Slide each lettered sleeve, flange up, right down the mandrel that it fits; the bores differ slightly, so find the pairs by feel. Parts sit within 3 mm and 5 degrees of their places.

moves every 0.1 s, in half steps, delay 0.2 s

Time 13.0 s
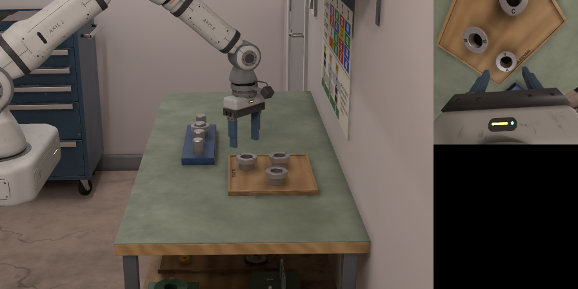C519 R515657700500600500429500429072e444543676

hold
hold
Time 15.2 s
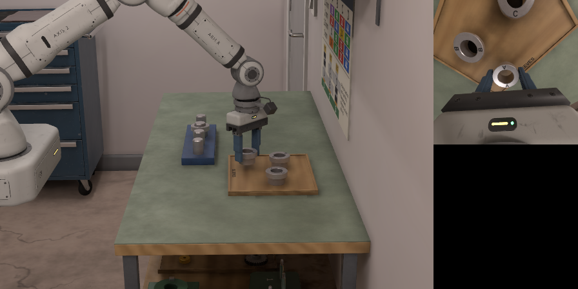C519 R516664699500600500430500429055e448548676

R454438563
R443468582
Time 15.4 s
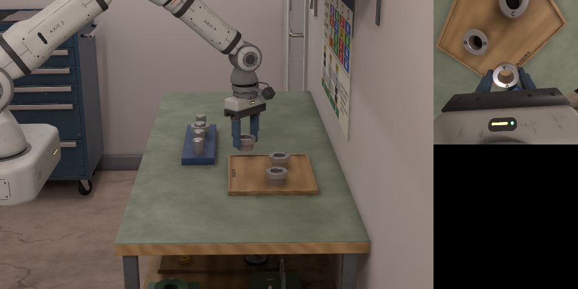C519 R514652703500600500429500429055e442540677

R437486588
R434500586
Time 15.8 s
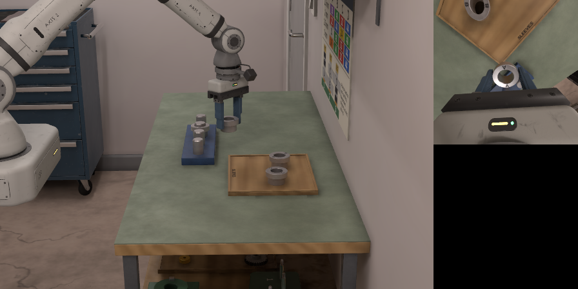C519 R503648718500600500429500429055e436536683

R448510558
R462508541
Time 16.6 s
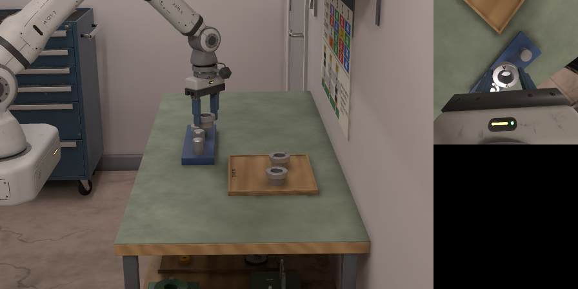C519 R488651734500600500430500429055e429535693

R480506523
R473514526
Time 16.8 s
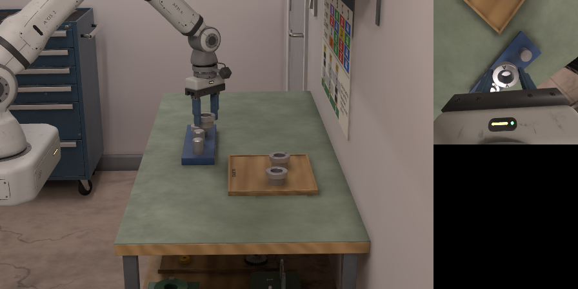C519 R488652735500600500429500429055e429535693

R478520522
R486522513
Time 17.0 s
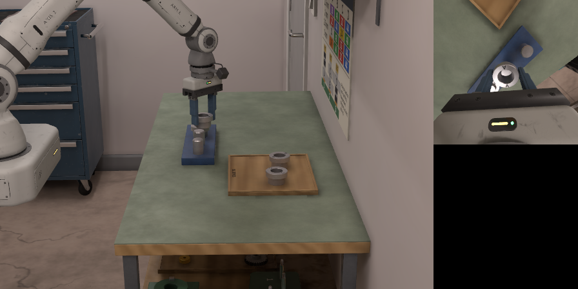C519 R486652737500600500430500429055e428535694

R494520506
R500516500
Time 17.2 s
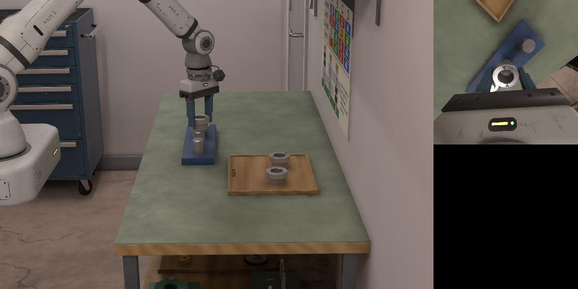C519 R484656739500600500430500429055e428537696

R501518498
R502524501501500498500
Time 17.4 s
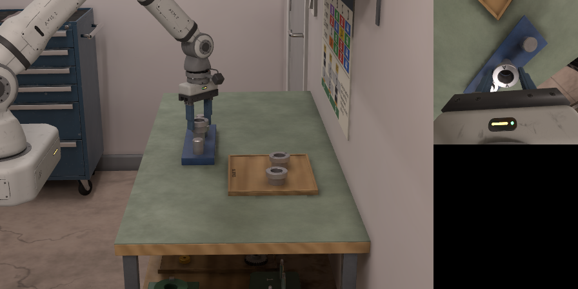C519 R483657740499600500430499429055e428537697

R502530501
R502530501
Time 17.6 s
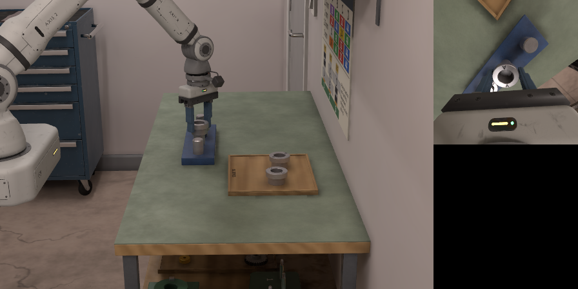C519 R483660739499600500429500429055e429539698

R502528501
R502522501
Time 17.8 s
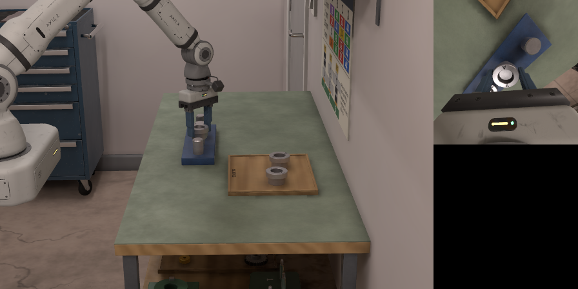C519 R483663739500600500430500429055e430541698

R502514501
R502506501
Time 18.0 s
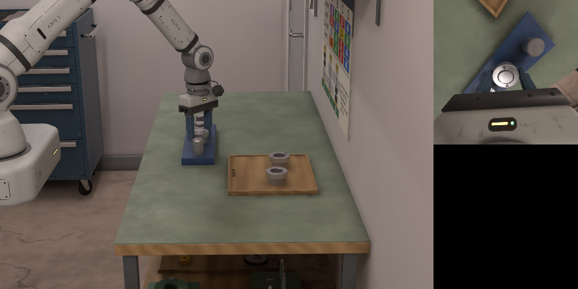C519 R483666739500600500430500429055e431541699

hold
hold
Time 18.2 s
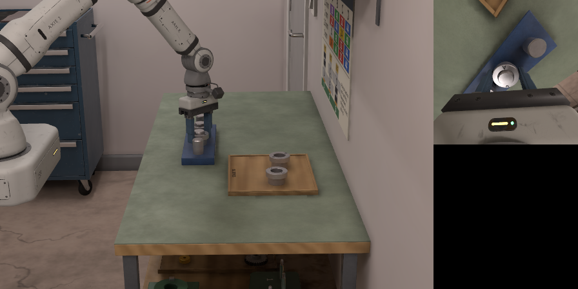C519 R483667739500600500429500429055e432543699

R502504501500500500510
R502504501500500500509
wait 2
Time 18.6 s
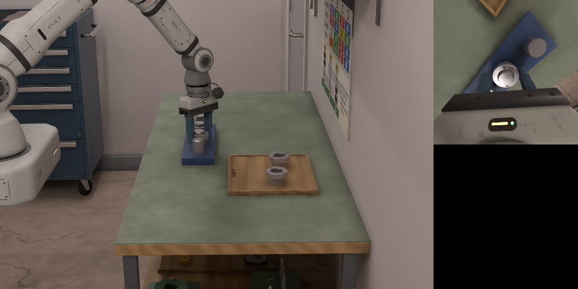C519 R483667739500600500430500429055e432543699

hold
hold
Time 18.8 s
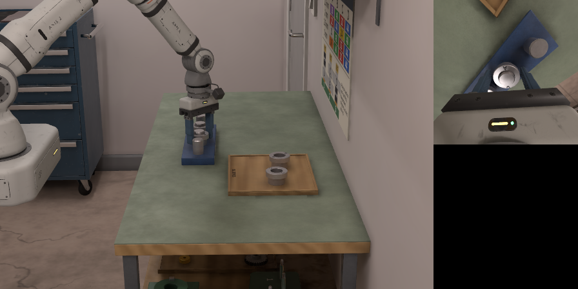C519 R484667740500600500429500429064e432543699

R498488499500500500508
R498468499
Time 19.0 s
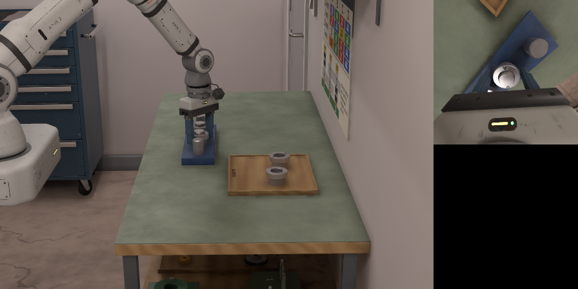C519 R484667740500600500429500429064e432543699

R503442495
R512420491
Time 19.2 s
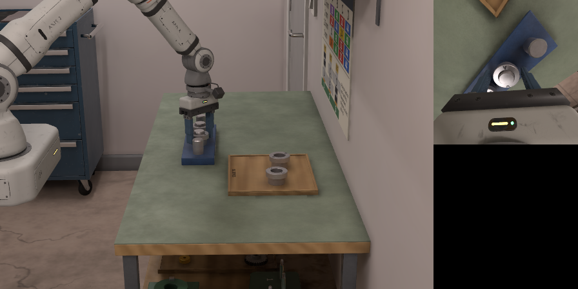C519 R484666740500600500429500429070e432542699

R533424475
R560452456
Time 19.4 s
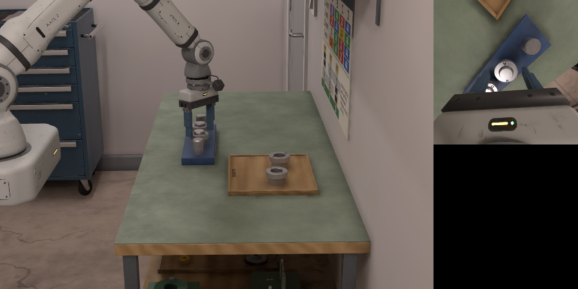C519 R485657739500600500429500429072e429537696

R581482441
R588502436
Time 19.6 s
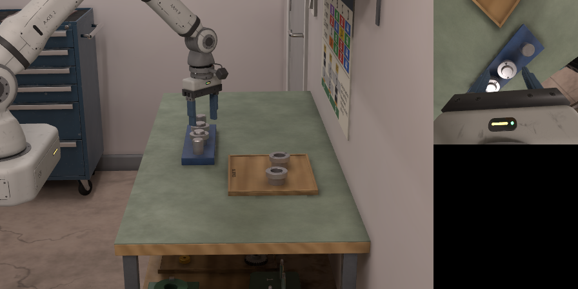C519 R490651735500600500430500429072e430536693

R588506436
R589508434
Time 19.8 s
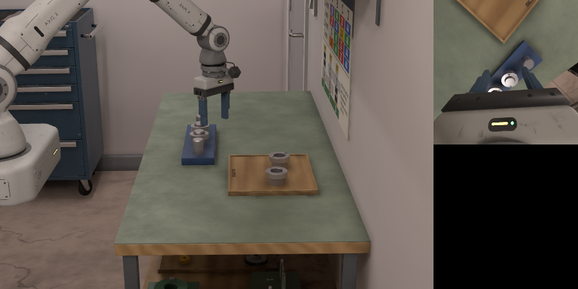C519 R499651728500600500430500429072e434538689

R591508435
R591508435
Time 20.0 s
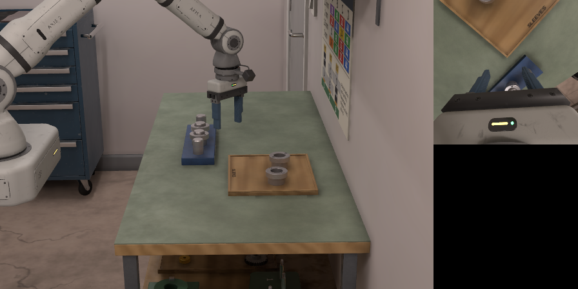C519 R508651721500600500430500429072e439542686

R588508436
R586510436
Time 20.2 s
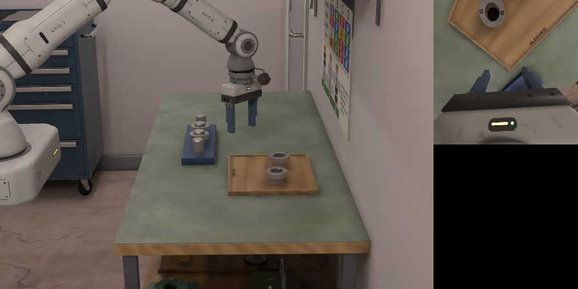C519 R516652716499600500430500429072e442544684

R580516442
R568522451
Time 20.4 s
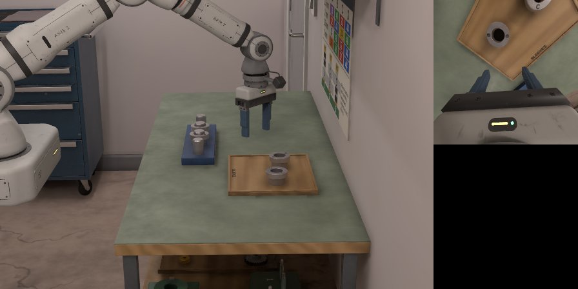C519 R525653710499600500430500429072e447550681

R547526467
R525526480
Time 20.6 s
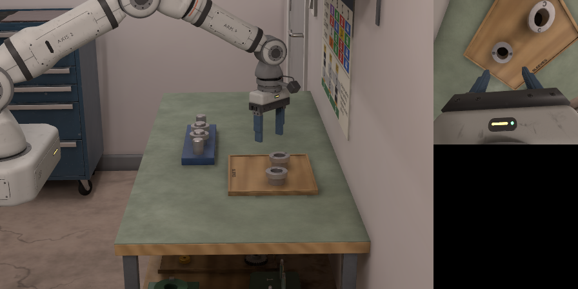C519 R533655704499600500430500429072e452556678

R509520492
hold
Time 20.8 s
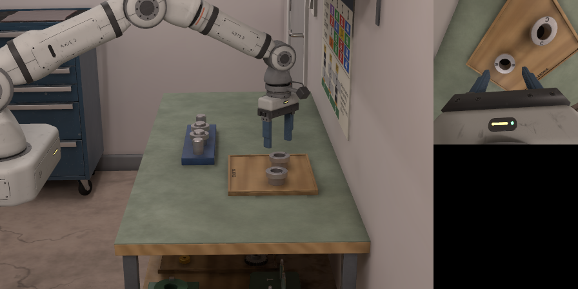C519 R537658701500600500430500429072e456563676

hold
hold
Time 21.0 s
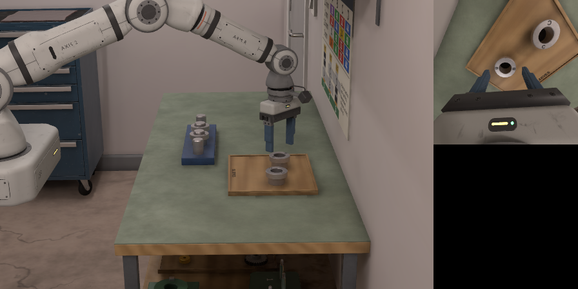C519 R538659700500600500430500429072e456564676

hold
R501516503
R501532503
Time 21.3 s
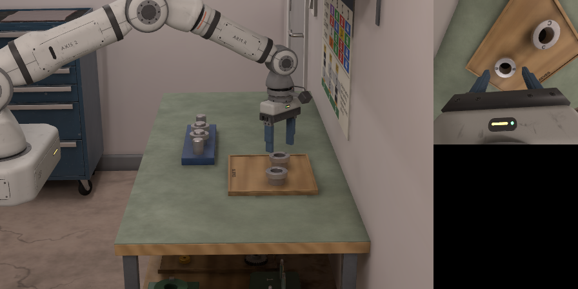C519 R538659700500600500430500429072e456564676

R501542503
R500538500500500500460
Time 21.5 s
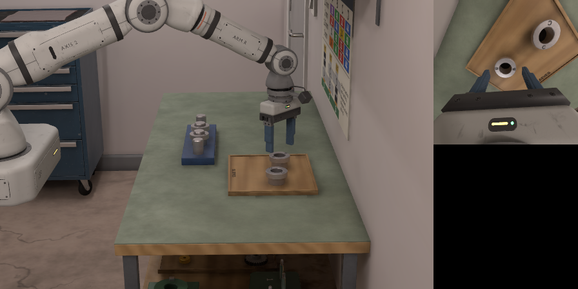C519 R538661700500600500430500429072e457566676

R498530499500500500460
R498520499500500500460
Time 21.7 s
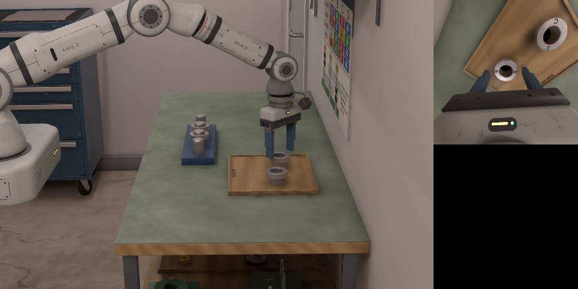C519 R538665701500600500430500429072e457567676

R500510500500500500460
R500504500500500500460
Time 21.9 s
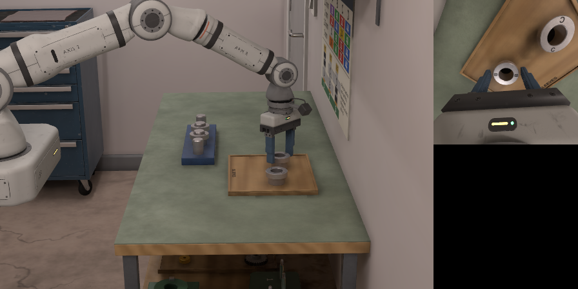C519 R538668701500600500430500429061e458569676

R500504500500500500490
R500504500500500500490
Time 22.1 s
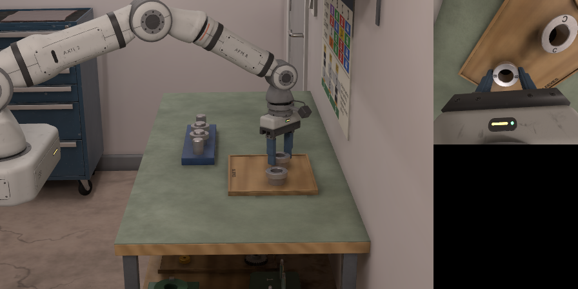C519 R538669700500600500430500429054e458570677

R500504500500500500490
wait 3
R500484500
R499460502
R499426506
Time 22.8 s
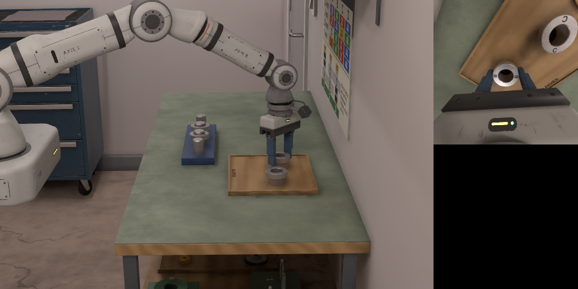C519 R538669700500600500430500429054e458570677

R490406513
R478410534
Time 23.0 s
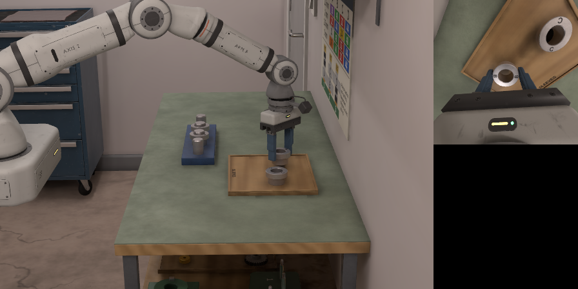C519 R538664701500600500430500429054e457568676

R461430558
R449460579
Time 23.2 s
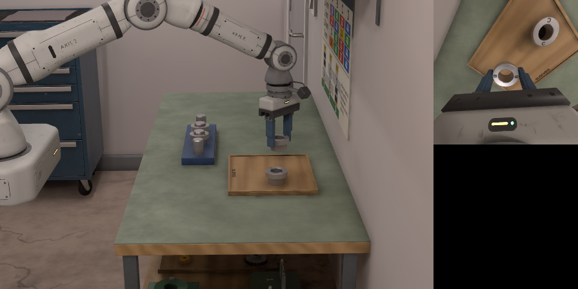C519 R537654702500600500430500429054e455562676

R444482588
R440496590
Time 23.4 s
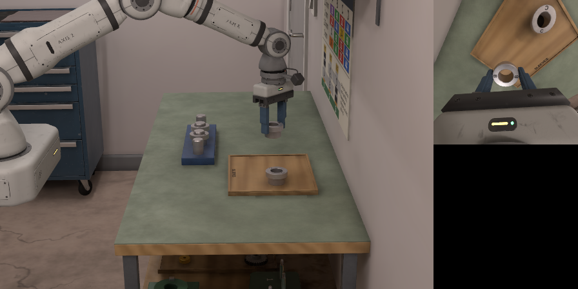C519 R532648709500600500430500429054e452557679

R442498591
R442496591
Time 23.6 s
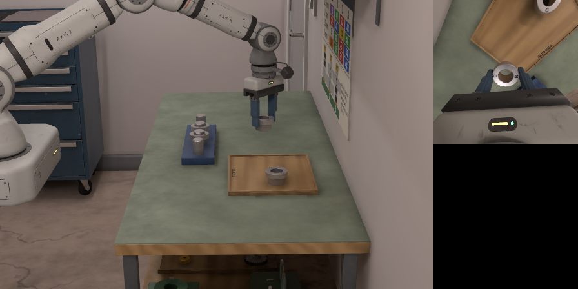C519 R527648718500600500430500429054e449554683

R442496591
R440498590
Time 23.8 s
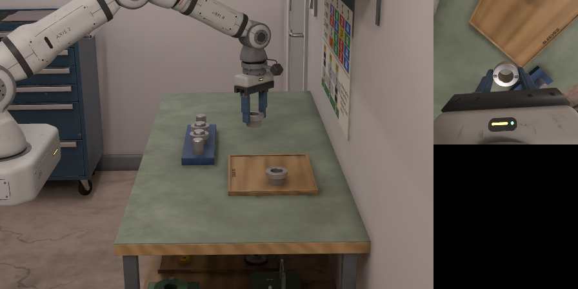C519 R519648730500600500430500429054e444552690

R440498590
R440498590
